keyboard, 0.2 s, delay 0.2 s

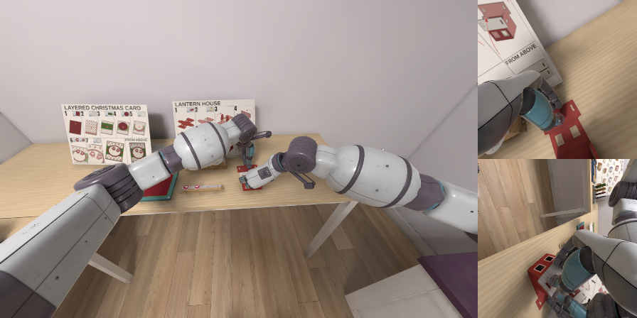R 67 494 446, -7 73 68, -91 23 -34, 24, tips 21 35 153, 29 80 154, 5 80 154. L 49 551 594, 9 97 -24, 8 -24 -97, 15, tips 22 -41 153, 30 -75 155, 6 -78 155. Base. Head -3 41. Camera 576, 0 66 75, 100 0 0

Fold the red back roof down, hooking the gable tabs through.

R> x1 index 1 0 0 L> r6 x3 middle 1 1 0
